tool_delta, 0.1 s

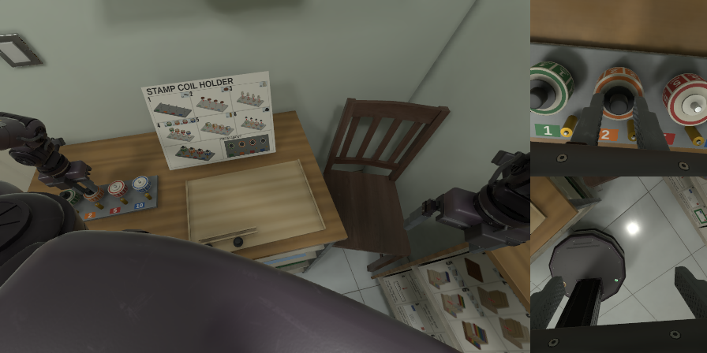R 345 431 134, 0 100 0, 93 0 -38, 110. L -594 659 359, 0 100 0, 98 0 22, 29. Base. Head 22 58. Camera 724, 0 85 53, 100 0 0

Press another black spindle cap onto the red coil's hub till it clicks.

R500500500500500500500 L499502479500500500500 B500500500
